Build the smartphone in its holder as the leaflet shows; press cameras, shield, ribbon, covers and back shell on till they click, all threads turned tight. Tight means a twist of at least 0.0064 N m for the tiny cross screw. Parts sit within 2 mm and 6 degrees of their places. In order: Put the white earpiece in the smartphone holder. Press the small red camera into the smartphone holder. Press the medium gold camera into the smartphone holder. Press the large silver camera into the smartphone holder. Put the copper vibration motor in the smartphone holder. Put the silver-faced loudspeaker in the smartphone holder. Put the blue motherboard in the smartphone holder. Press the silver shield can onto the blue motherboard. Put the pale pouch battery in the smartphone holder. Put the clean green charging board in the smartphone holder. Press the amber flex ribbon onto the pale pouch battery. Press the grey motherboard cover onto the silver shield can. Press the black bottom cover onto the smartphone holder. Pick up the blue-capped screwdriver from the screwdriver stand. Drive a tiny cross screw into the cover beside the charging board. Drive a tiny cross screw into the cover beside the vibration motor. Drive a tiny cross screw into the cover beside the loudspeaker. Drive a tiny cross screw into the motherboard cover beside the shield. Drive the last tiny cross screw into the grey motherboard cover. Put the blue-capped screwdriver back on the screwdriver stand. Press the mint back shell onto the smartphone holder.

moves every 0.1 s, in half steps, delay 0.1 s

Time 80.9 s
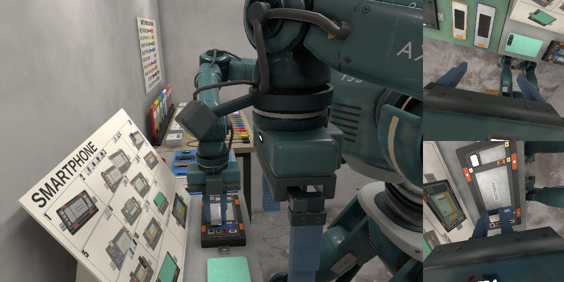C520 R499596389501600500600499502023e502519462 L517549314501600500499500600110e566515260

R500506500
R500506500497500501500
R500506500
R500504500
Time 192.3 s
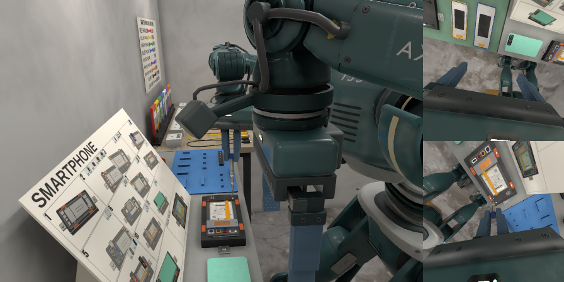C520 R509569411501600499405501530013e510517486 L517549314501600500499500600110e566515260

R498498499
R496494500
R498496499
R503500499
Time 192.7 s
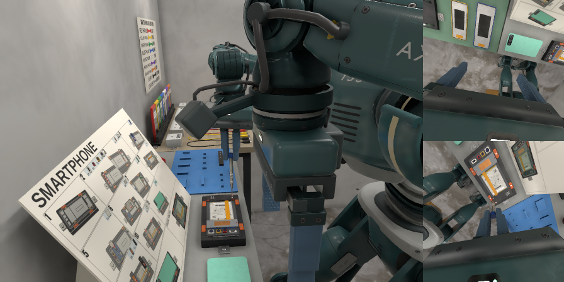C520 R509569411501600499405501530013e510516486 L517549314501600500499500600110e566515260

hold
R502502501
R502504501
R500504500
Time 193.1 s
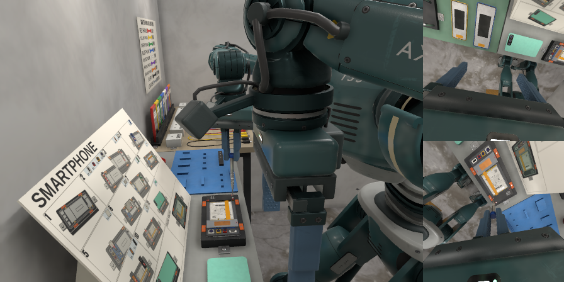C520 R509569411500600499405501530013e510517486 L517549314501600500499500600110e566515260

R500502500
hold
hold
hold
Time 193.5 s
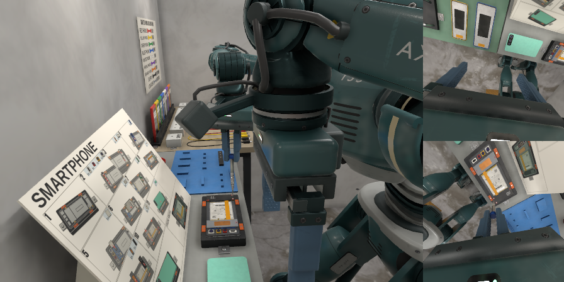C520 R509570411500600499405501530013e510517486 L517549314501600500499500600110e566515260

R500502500
R500504500
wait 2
R500506500
R502508501500508500500
R502510504500548500500
R502510504501592498500e502492504
